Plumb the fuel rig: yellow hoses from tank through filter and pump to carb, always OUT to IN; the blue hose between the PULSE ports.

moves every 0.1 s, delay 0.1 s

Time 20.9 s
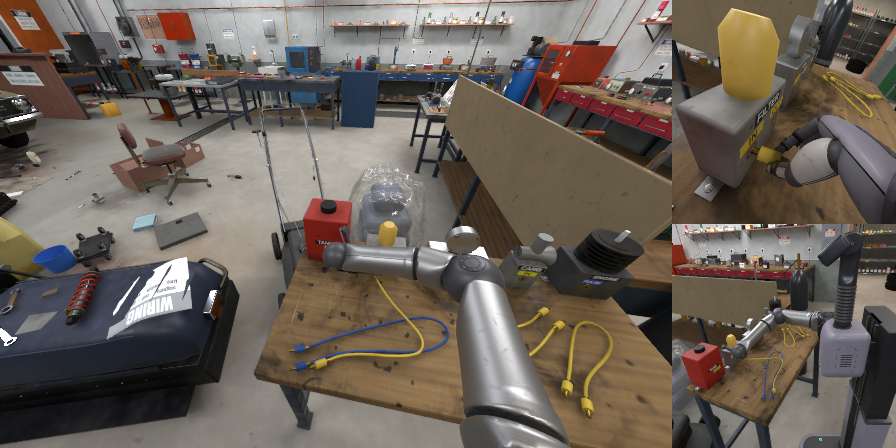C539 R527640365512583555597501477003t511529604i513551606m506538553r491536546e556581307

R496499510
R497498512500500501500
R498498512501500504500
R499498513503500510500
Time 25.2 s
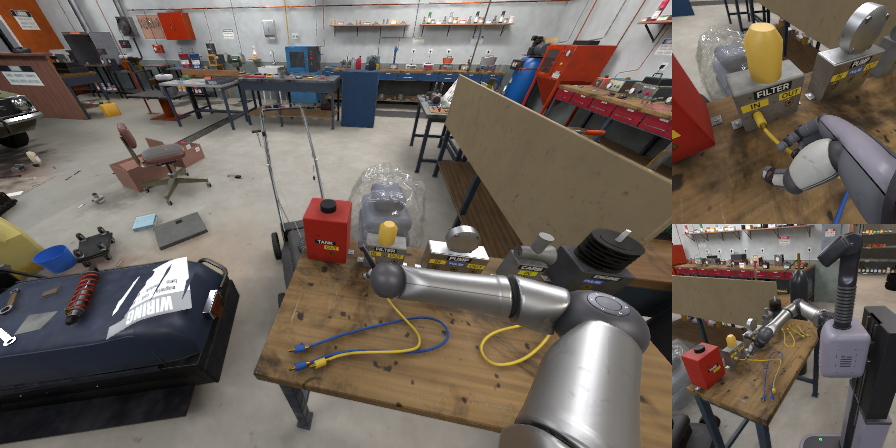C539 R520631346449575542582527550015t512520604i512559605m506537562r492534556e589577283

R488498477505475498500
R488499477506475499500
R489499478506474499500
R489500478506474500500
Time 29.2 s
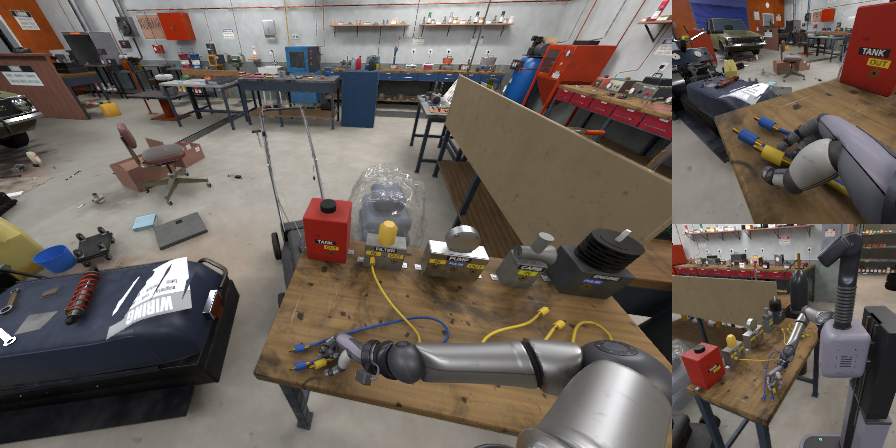C539 R490649297432567471462502592015t512520604i512559605m506537562r492534556e595589272

R503503496i500499500
hold
R501502499
Ri499496499
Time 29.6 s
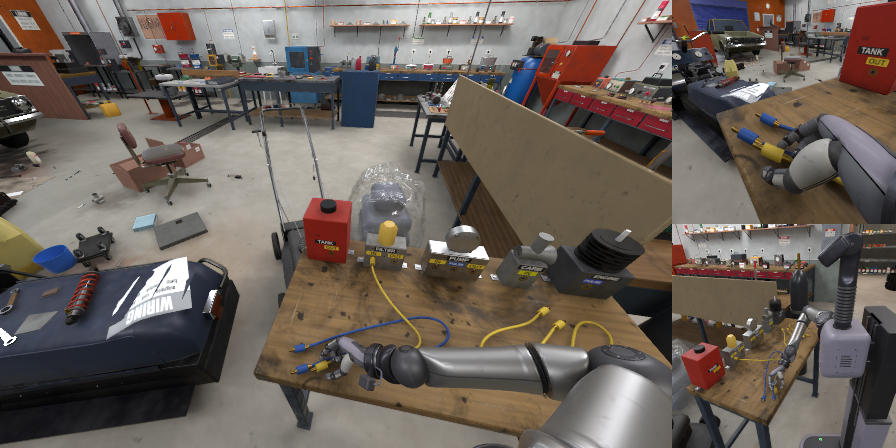C539 R491650296432567471461501592016t512520604i513561606m506537562r492534556e596589271

hold
Ri499495499
hold
hold
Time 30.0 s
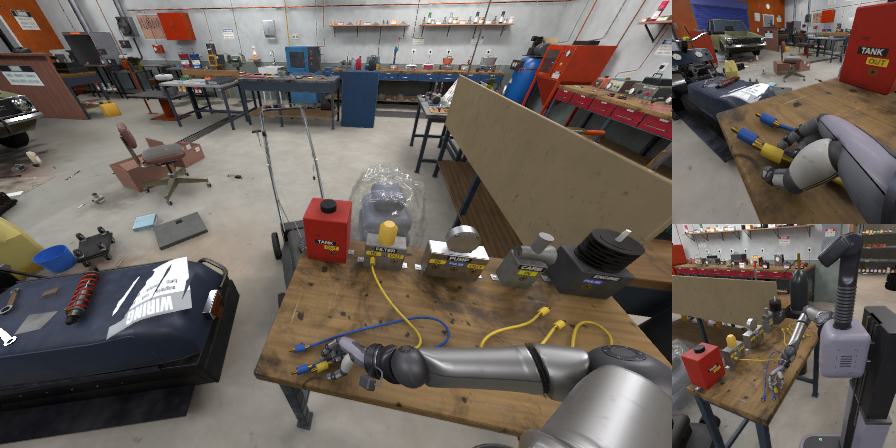C539 R491650296432567471461501592015t512520604i513559605m506537562r492534556e596589271

R500502500t500490500i499506499
R499502501i499509499
R499502502i499511499
R498502504i499511500
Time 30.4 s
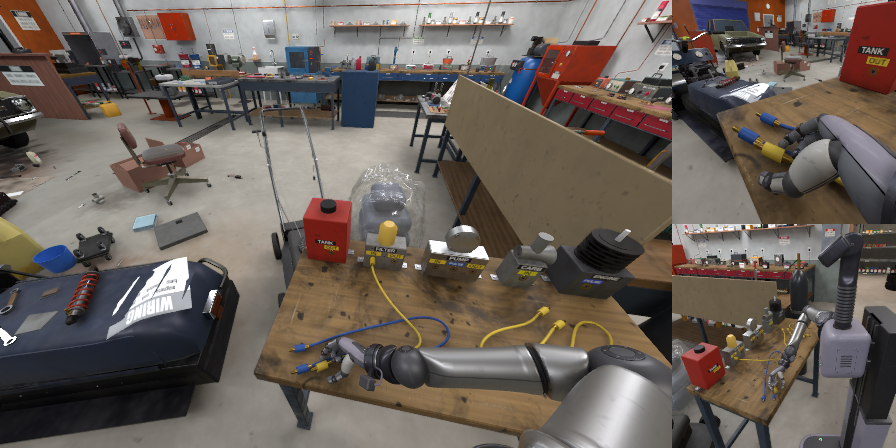C539 R491650296432567470461501592024t512512604i513562604m506537562r492534556e596589271

R497502505i499510500
R497502505i499509501
Ri499509501
R498501504i499509501
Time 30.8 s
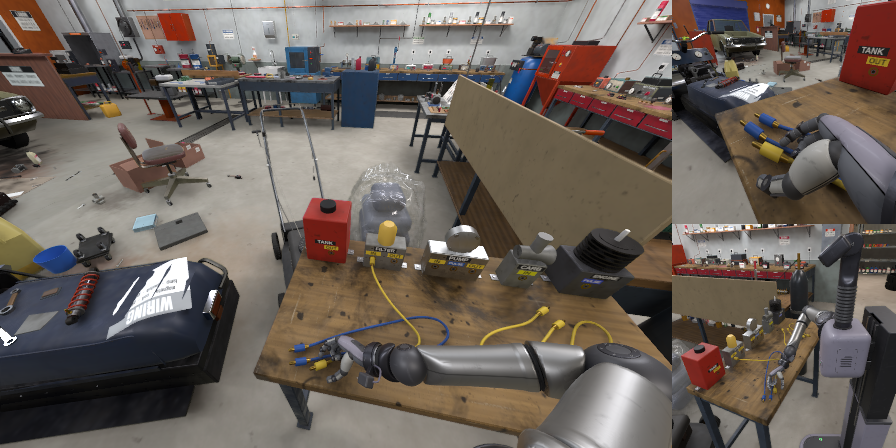C539 R491650297432567471461501592029t512510604i513567605m506537562r492534556e595590273

R498498503
R498495503i498508500
hold
hold
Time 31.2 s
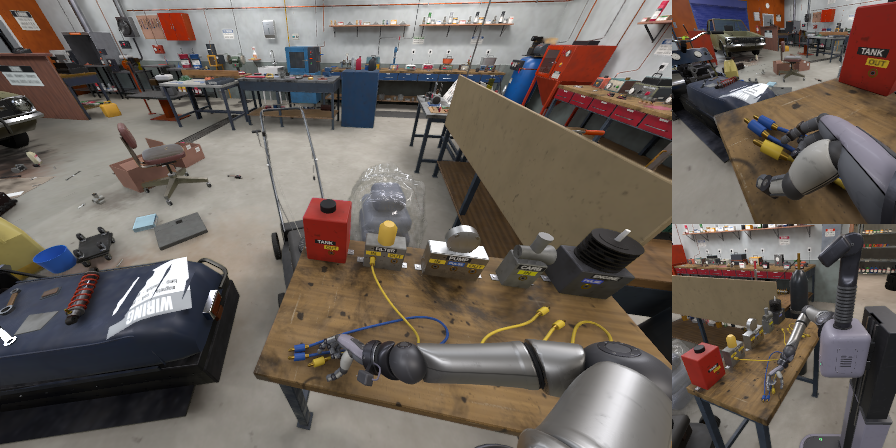C539 R491649298432567471462501592032t512510604i512573605m506537562r492534556e595589272

R499498499i500497500
Ri501494500
hold
hold
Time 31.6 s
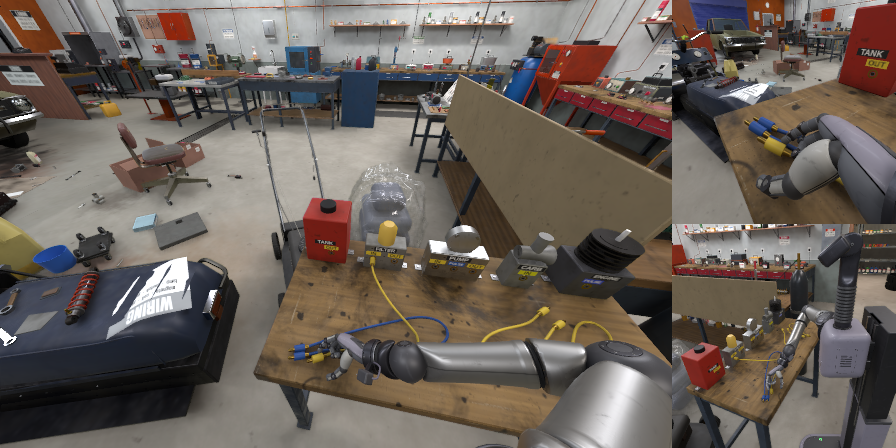C539 R491648298432567471462502592031t512510604i512571605m506537562r492534556e595589272

hold
Ri500499500
Rt500508500i500491500
R500500499t500512500i500488500
Ri500488500
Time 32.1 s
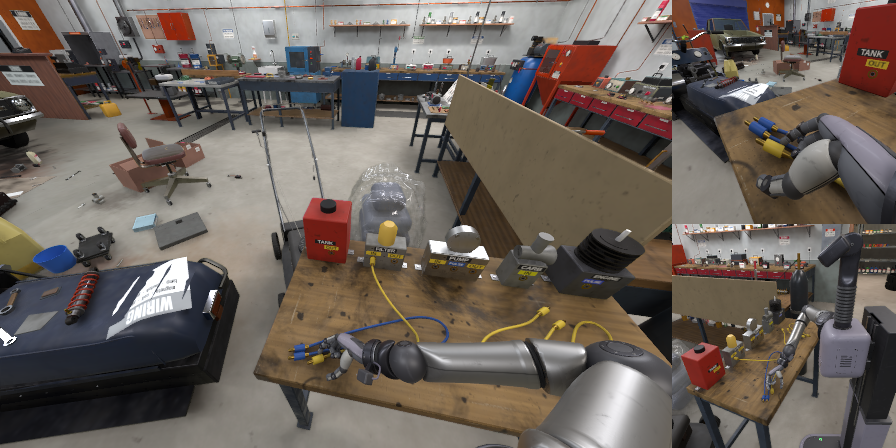C539 R491648298432567470462502592024t512514604i512565605m506537562r492534556e595589272

R500502499t501506499i501493499m500500499r500500499
R499503499t502516496i503484495m500500497r500500498
R499504500t503525491i504476490r500500497
R498504501t502523491i503478491m500500497
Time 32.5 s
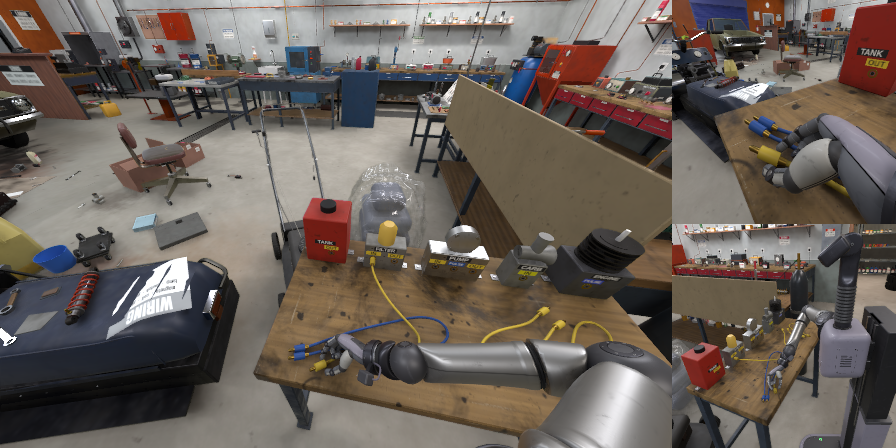C539 R491649298432567471462501592008t513525603i514553604m506537561r492534555e595589272

Rt501515495i502486495m500500497r500500498
R499503502t499506499i500494499r500500498
Rt497499501i497501501m500500497r500500498
R499503502t497498501i499502501r500500498
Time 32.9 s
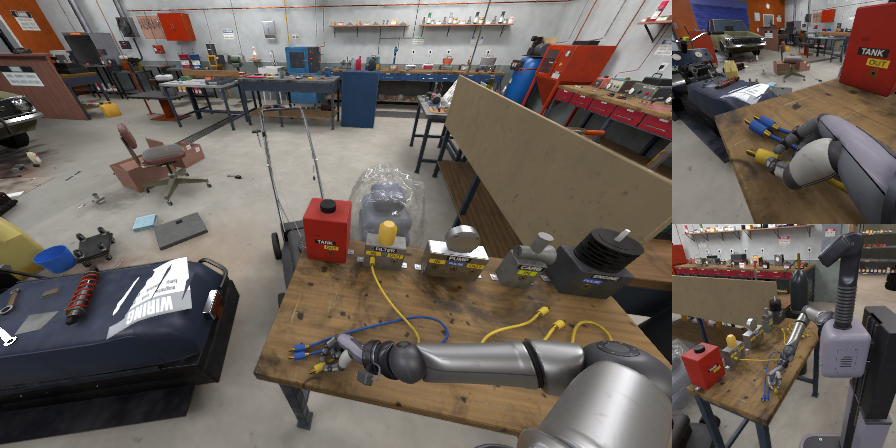C539 R490649298432567471461501592001t515530603i514549604m506537557r492534551e595589273

Rt497497501m500500498r500500498
Rt497496500i499502500r500501499
Ri499503500m500500501
Rt498498500i499504500m500500502r500500501
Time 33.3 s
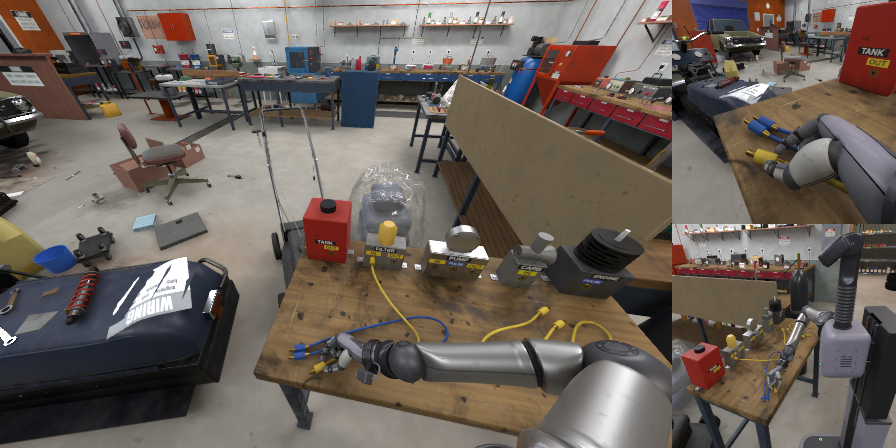C539 R490650298432567470461501592006t514525604i513552604m506537555r492535549e595589273

Rt499500501i500501501m500500503r500500502
Rt500501501r500500502
Rt500498501i500502501r500500505
Rm499500502r500499504
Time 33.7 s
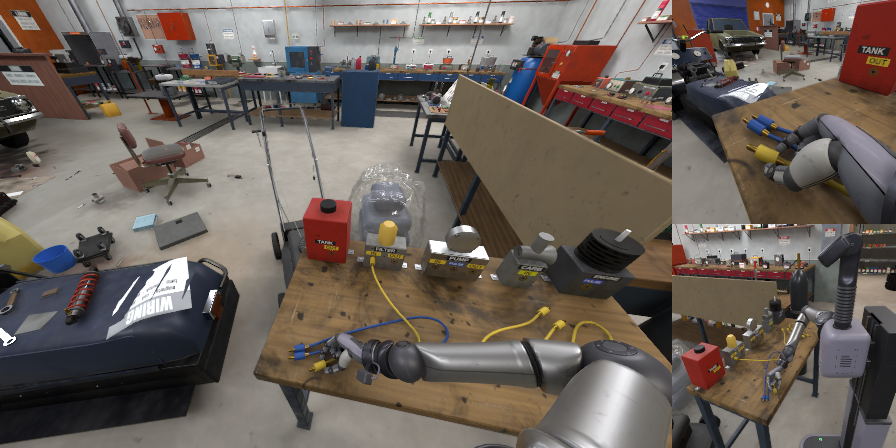C539 R490650298432567471462502592008t513525604i513554605m506537558r492535551e595589273

Rr500499503
Rm500500502
Rm500500502
R498500500
R497500500m500500502
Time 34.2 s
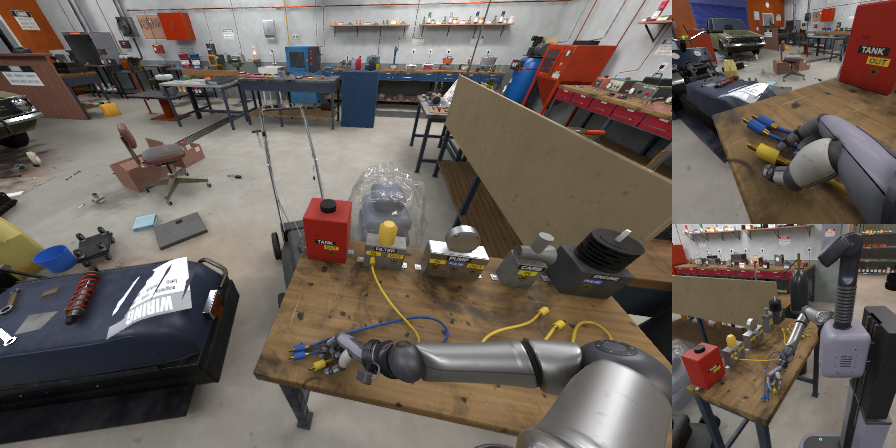C539 R490650298432567471462502592011t513523605i513556606m505537561r492533555e595589273

hold
hold
hold
Rt500506500i500494500
hold
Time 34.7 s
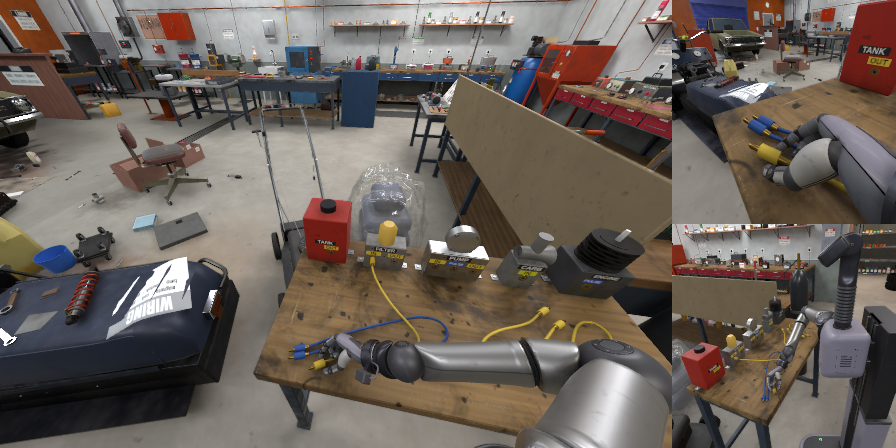C539 R490650298432567471462502592011t513523605i513556606m505537562r492533555e594590273

Ri500494500
Rt500503499i500496499
Rt501515495i502484494m500500499r500501499
Rt503525489i505474488m500500497r500500497
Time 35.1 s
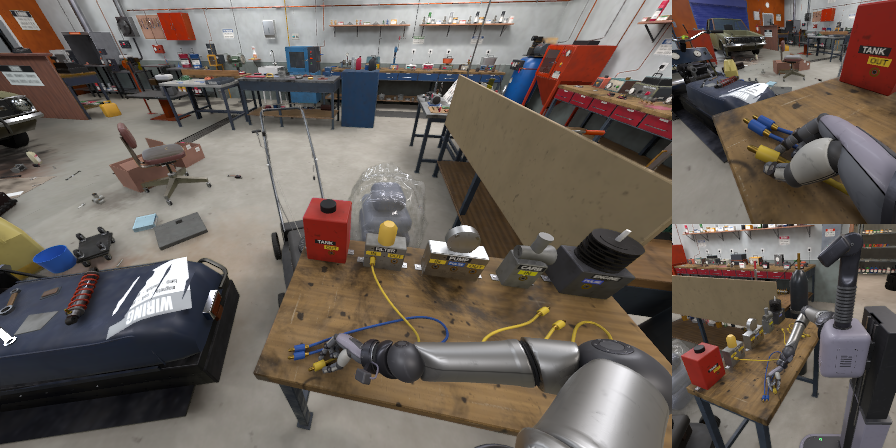C539 R490650298432567471462502592005t513526605i513552606m505537562r492533555e594590273

R500499500t504530486i506470485
R500496500m500500497r500500498
R502492500m500500497r500500498
R503485499r500500498
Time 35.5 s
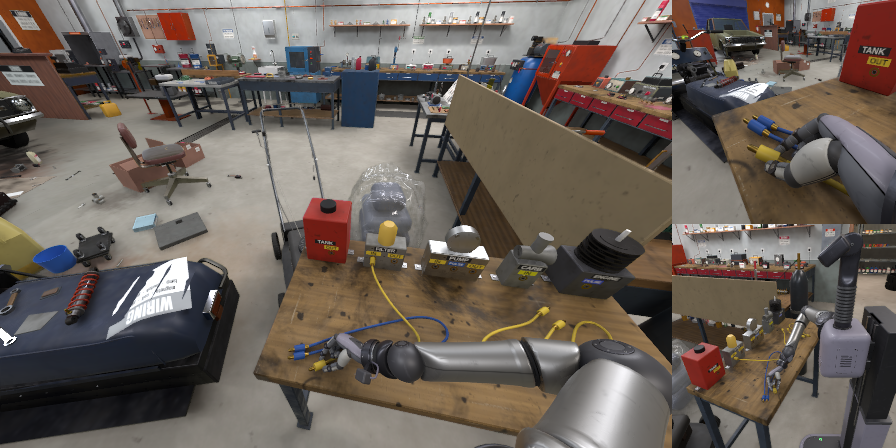C539 R490650298432567470462502592003t513528604i513551606m505537559r492534552e595589273

R504482499m500500497r500500498
R502485499
Rm500500498r500501498
Rm500500498
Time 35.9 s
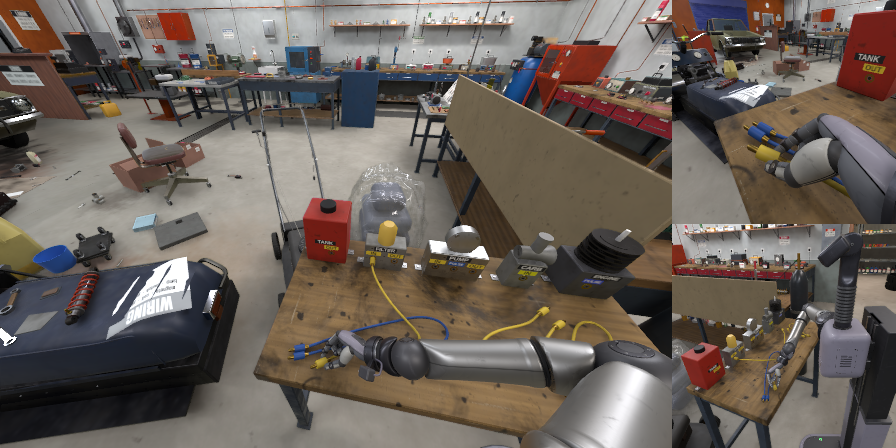C539 R491645298432567471462501592003t513528604i513551606m506537556r492534550e596586271

hold
Rm500501498r500501498
hold
R499494503
R499488508
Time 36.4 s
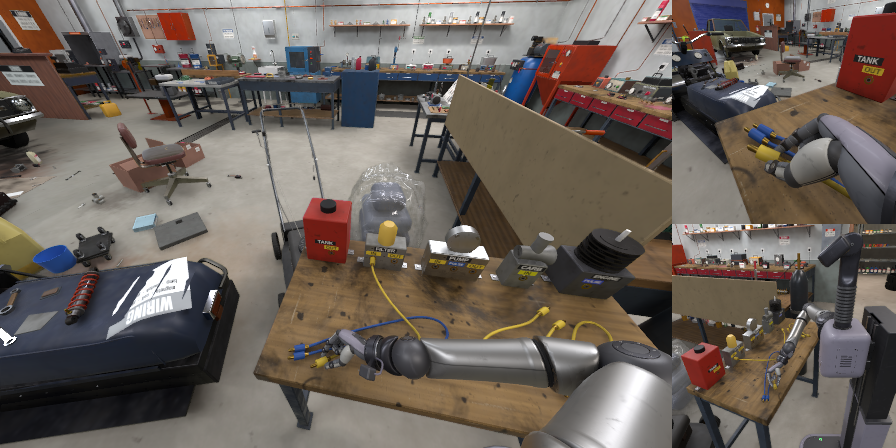C539 R491644298432567470462502592004t513528604i513551606m506538553r492535547e596586271

R499484520
R499484533
R498486545500501500500
R498489553500504499500
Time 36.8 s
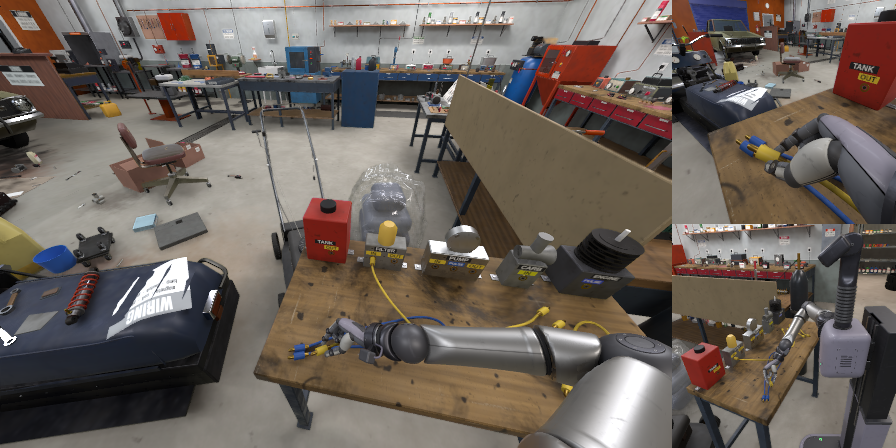C539 R491640307432567470462502592004t513528604i513551606m506538553r492536547e595582275

R498492547500510499500
R499495535501517498500
R500497524501522498500
R500497519501525498500
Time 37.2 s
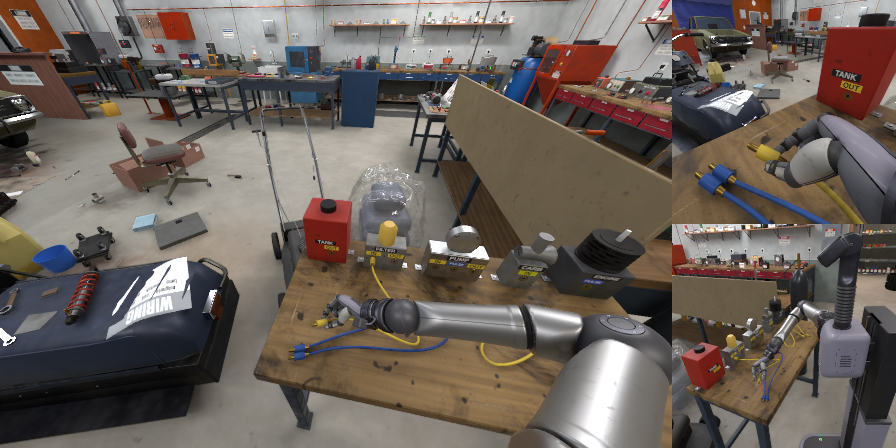C539 R491638320430568480475502597004t513528604i513551606m506538553r492536547e592583278

R499497518501527498500
R498497518501527498500
R498498517501527498500e489514512
R499498517501527498500
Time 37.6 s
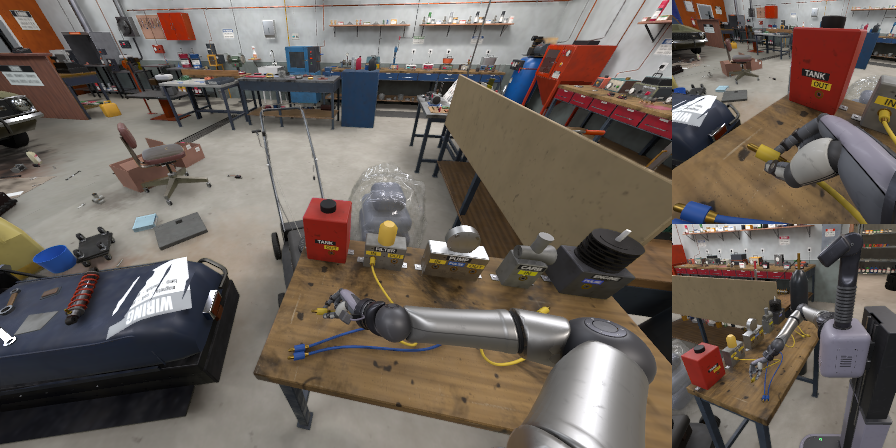C539 R491638326429570501504502600004t513528604i513551606m506538553r492536547e590587281

R498499516501526497500
R498499516500526497500
R498499516500526497500
R498499516499526497500
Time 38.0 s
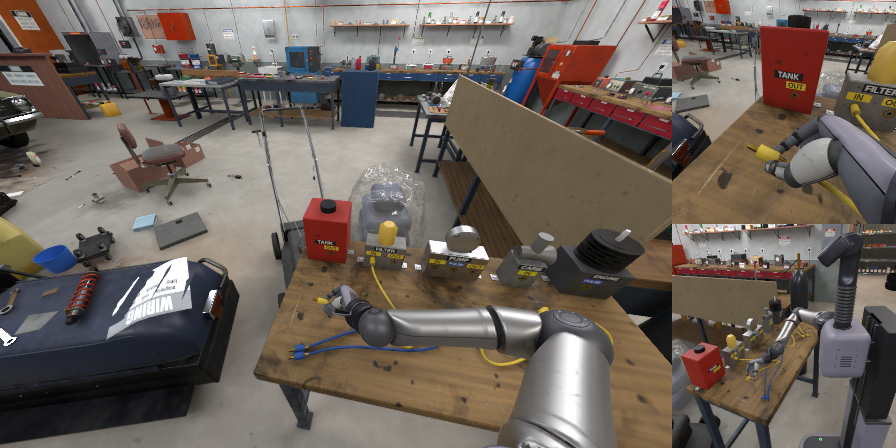C539 R491638332434572521532501595004t513528604i513551606m506538553r492536547e584591287

R498499516499526497500
R497499516499526497500e468513523
R497500517499527497500
R497500517499527498500
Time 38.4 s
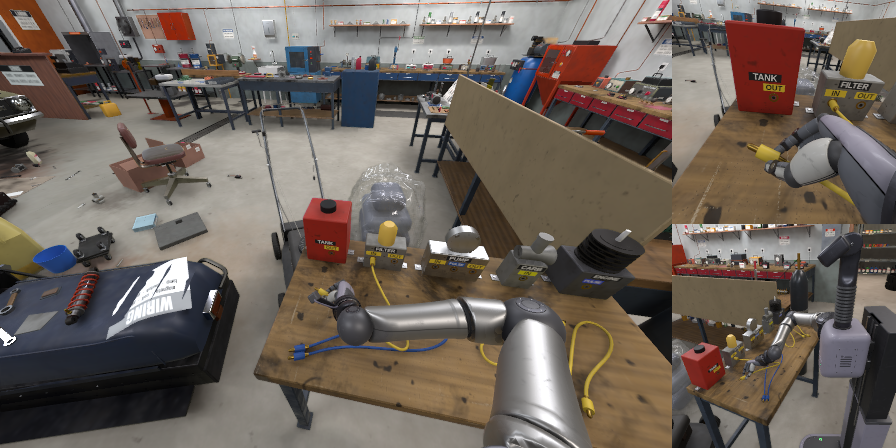C539 R491638338445574538557501582004t513528604i513551606m506538553r492536547e575594294

R497500517499526498500
R497499516499526498500
R497499516498526498500
R497499517498526498500
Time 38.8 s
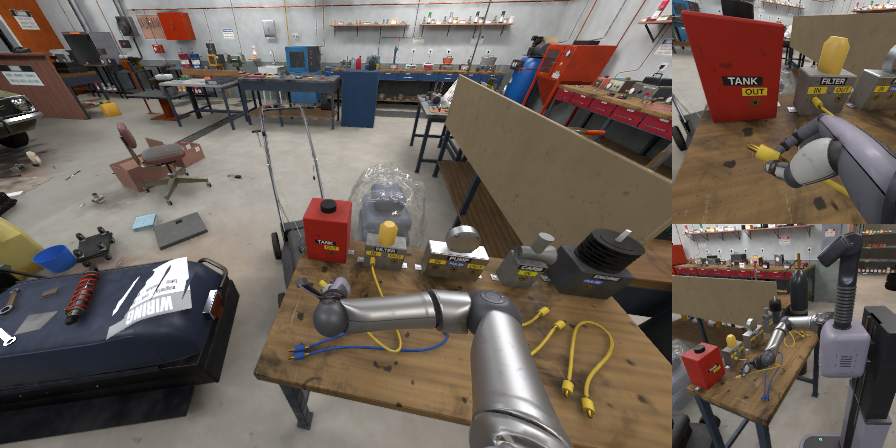C539 R491638344457576549576501565004t513528604i513551606m506538553r492536547e566597299

R496500517498526498500
R496501517498526498500e461510510
R496500517498526498500
R497501517498526499500
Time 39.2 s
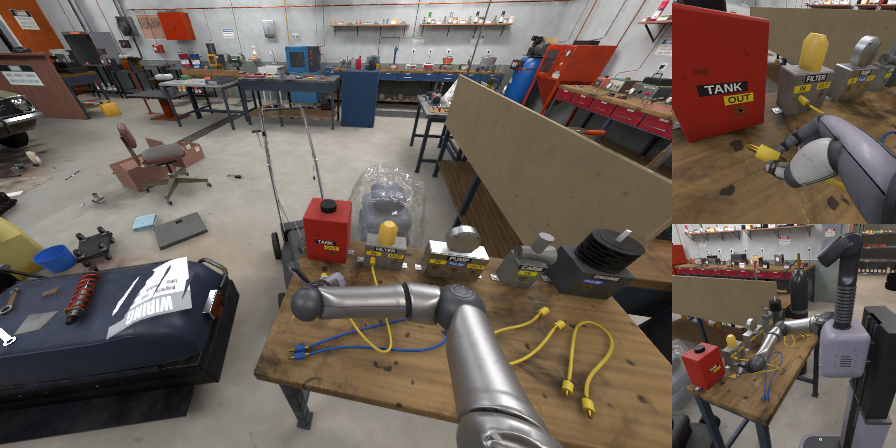C539 R490638350474577558591501541004t513528604i513551606m506538553r492536547e555599303

R497501518498526499500
R497502518497526499500e461495507
R497501518497526499500e460487508
R497500518498526499500e460480508
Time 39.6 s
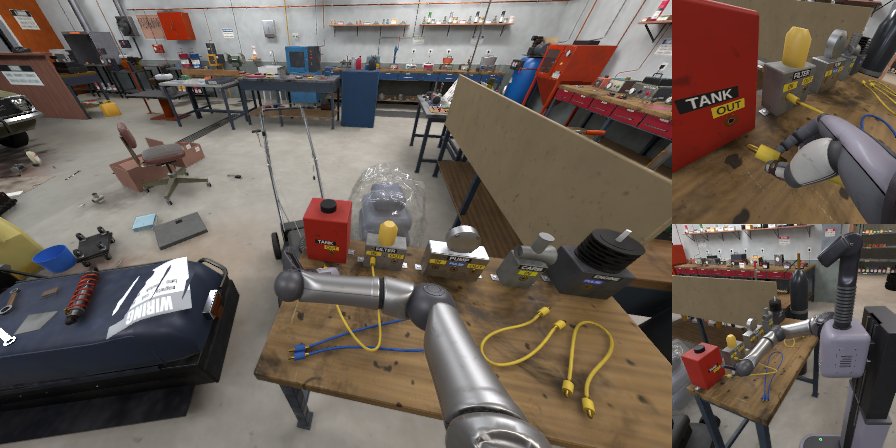C539 R490639357494580560600500510004t513528604i513551606m506538553r492536547e539599306

R498500518498526500500e459481506
R499500518498526500500e457483503
R500501519498521500500e463485500
R501502520499513500500e471487499
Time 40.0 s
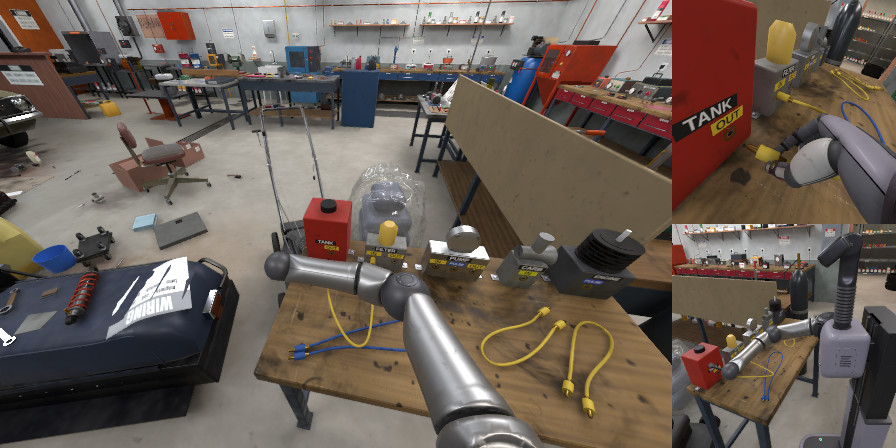C539 R490640363511581557598500482004t512528604i513551606m506538553r492536547e527594308

R502501516e483490500
hold
hold
hold
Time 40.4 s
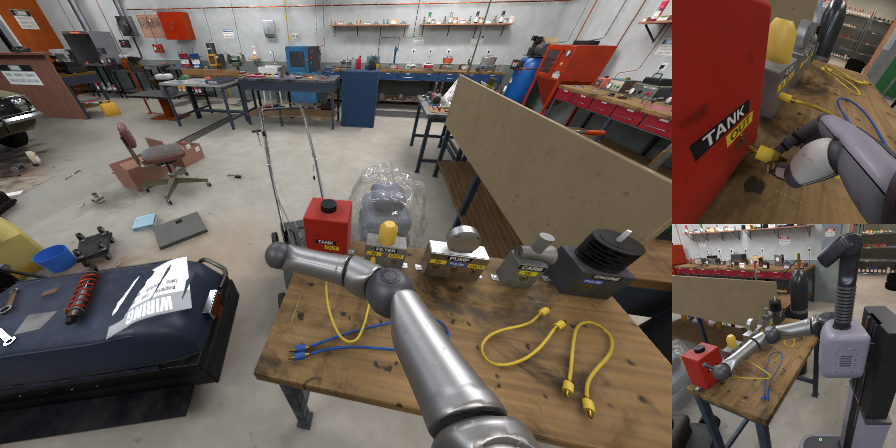C539 R491640367514582556597500477004t512528604i513551606m506538553r492536547e522591307

hold
hold
hold
hold
R500499498
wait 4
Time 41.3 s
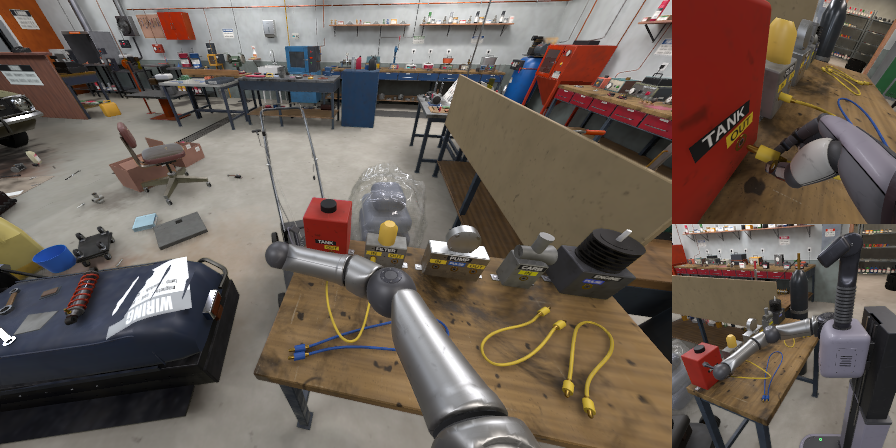C539 R491640367513581556597500477004t512528604i513551606m506538553r492536547e523591308

hold
R501499503
R503500506
R503499509
R503499509
hold
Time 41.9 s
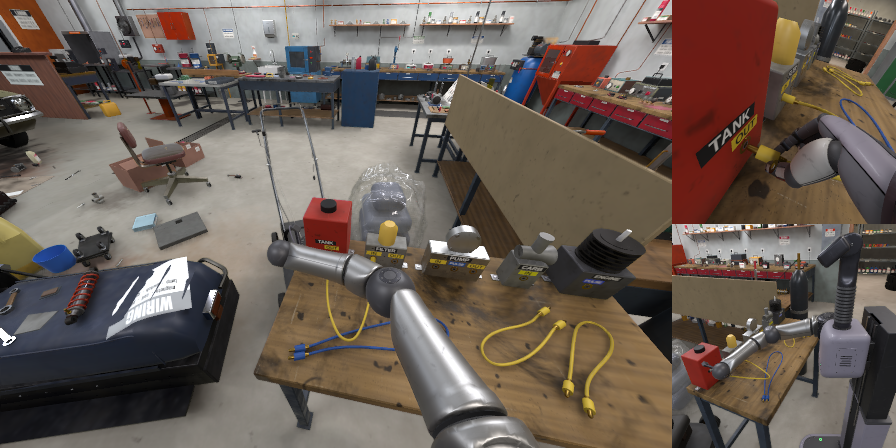C539 R492640369513582556597500477004t512528604i513551606m506538553r492536547e522591307

R501499503
hold
hold
hold
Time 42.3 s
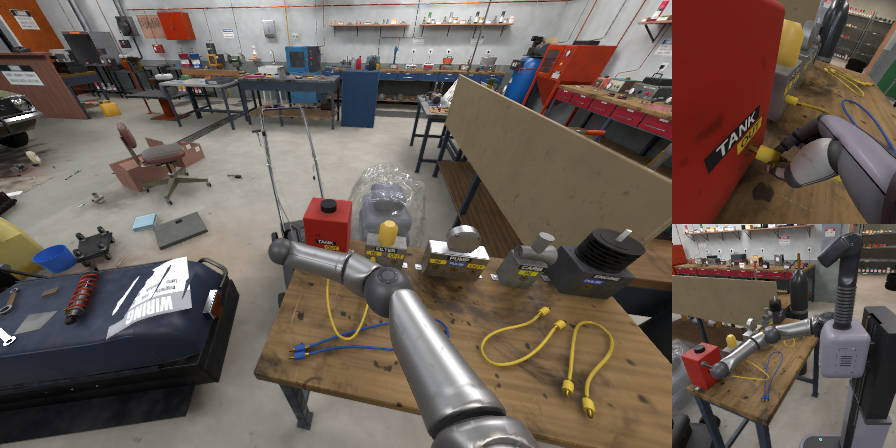C539 R492640370513582556597500477003t512528604i513551606m506538553r492536547e521591308

R498497502
R497496505
R497496508
R497497509
R498497511501500502500
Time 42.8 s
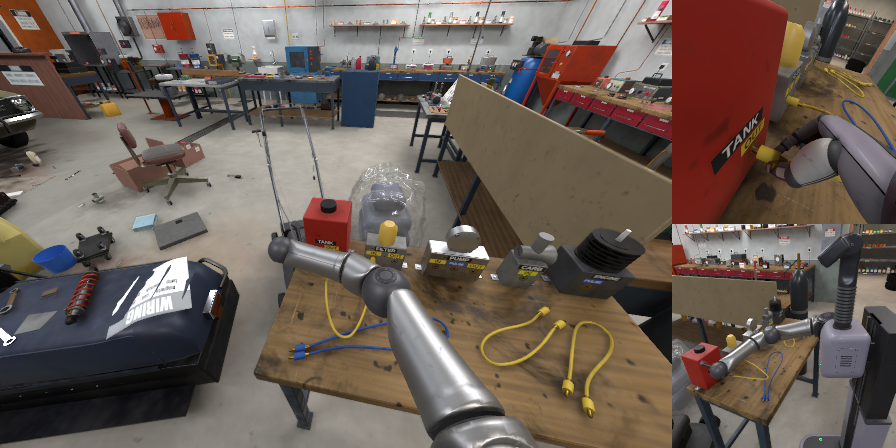C539 R492639372514582556597500477003t512529604i513551606m506538553r492536547e519590307

R498497512501500505500
R499498512502500510500
R500499512503500516500t506527487r500501500
R500499511505499520500t507526488
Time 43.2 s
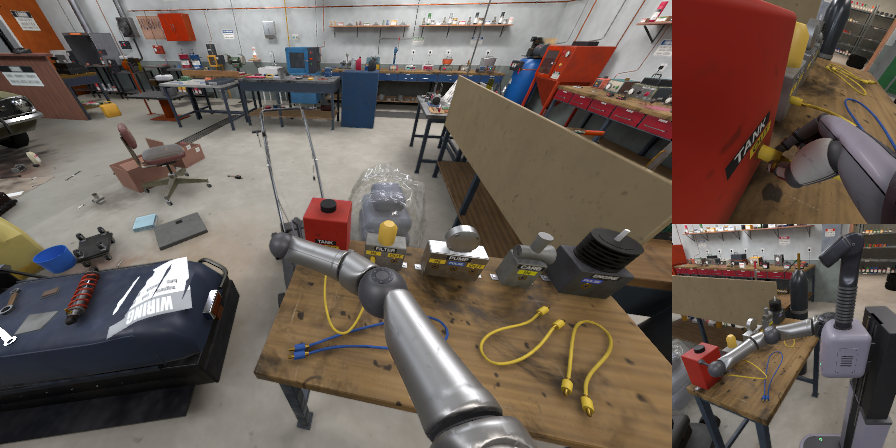C539 R492639375509582557597506476002t511530604i513553606m506538553r492536547e520590308

R501499509505499523500t505526488
R501499509506499524500
R501500507505500523500
R501501502504500517500
